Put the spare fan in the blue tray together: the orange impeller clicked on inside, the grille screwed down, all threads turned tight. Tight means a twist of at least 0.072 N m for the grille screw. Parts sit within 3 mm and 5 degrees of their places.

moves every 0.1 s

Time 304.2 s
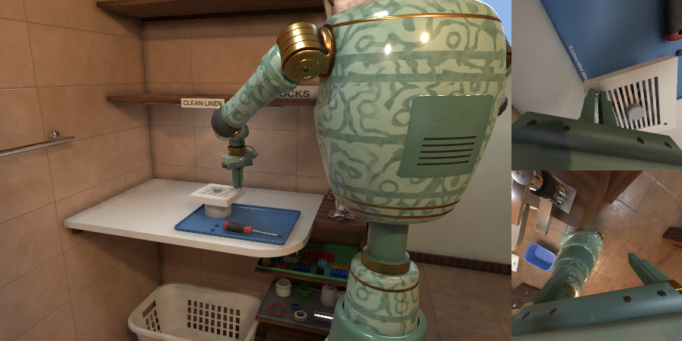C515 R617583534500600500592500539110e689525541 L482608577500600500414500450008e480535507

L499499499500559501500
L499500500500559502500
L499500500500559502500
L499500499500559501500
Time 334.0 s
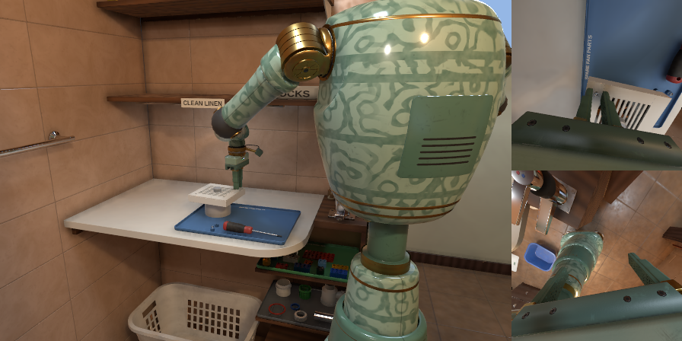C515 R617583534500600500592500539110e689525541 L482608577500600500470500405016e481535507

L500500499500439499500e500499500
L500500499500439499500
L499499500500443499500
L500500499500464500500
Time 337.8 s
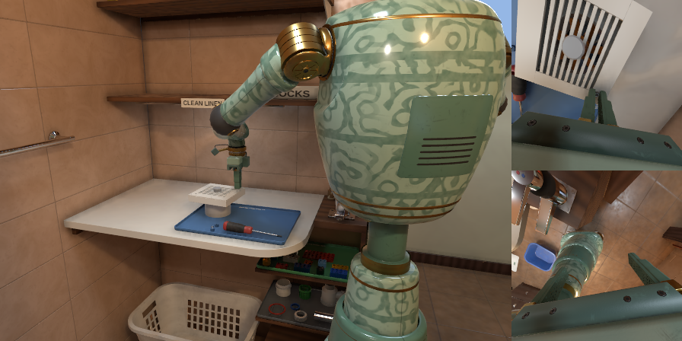C515 R617583534500600500592500539110e689525541 L482608577500600500524500597007e479533507

hold
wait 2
L500499500
hold
hold
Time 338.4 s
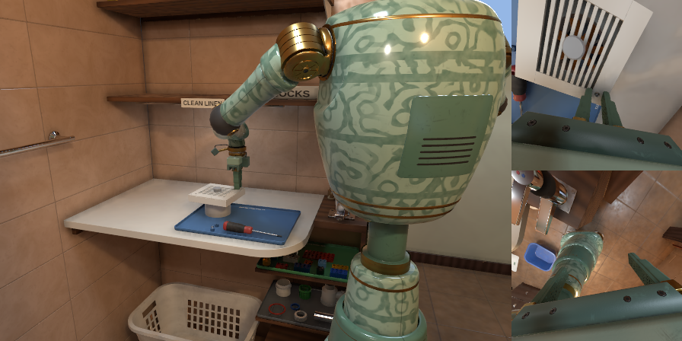C515 R617583534500600500592500539110e689525541 L482608577500600500524500597018e479533507

L500498498500498500504
L497492490500488500500
L492486480500476500500
L486489467500462499500
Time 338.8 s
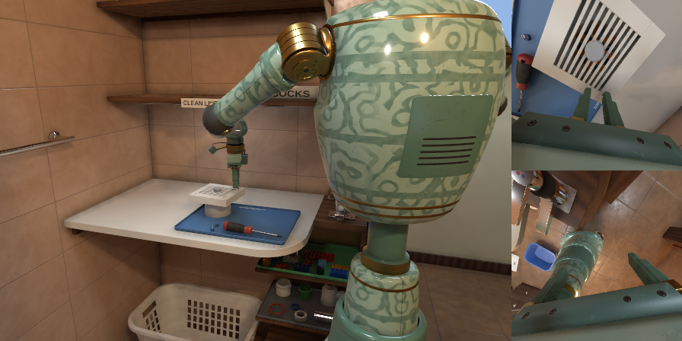C515 R617583534500600500592500539110e689525541 L480604571500600500500500600022e475532503

L483495457500451499500
L482498452499445499500
L482498452499444499500
L482498452499444499500
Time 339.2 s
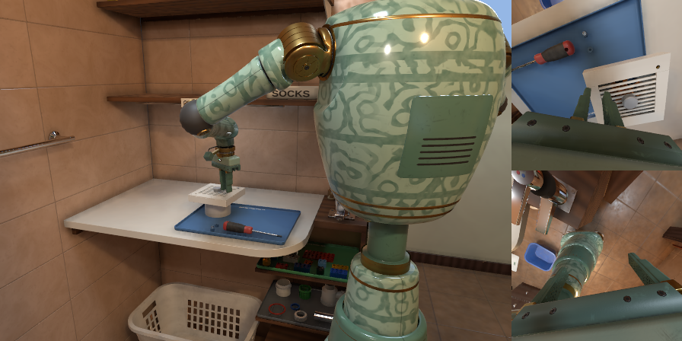C515 R617583534500600500592500539110e689525541 L472603552499600501428499570022e463529485

L482499453499445498500
L482500453499444498500
L483502456499445499500
L487512465499445499500
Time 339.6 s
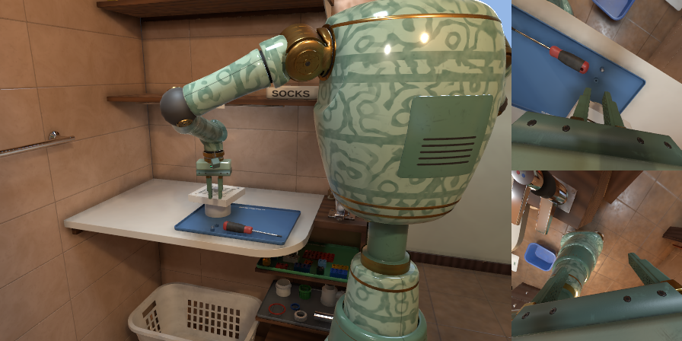C515 R617583534500600500592500539110e689525541 L465604533500600500400500495022e455521469

L492522477500447499500
L496530488500452499500
L498532496500459499500
L500527500499469500500
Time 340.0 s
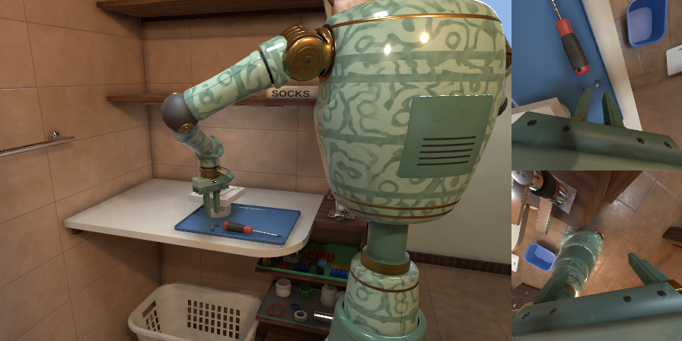C515 R617583534500600500592500539110e689525541 L463616528500600500424500434022e456524466

L500519500500478500500
L501510500500488500500
hold
hold
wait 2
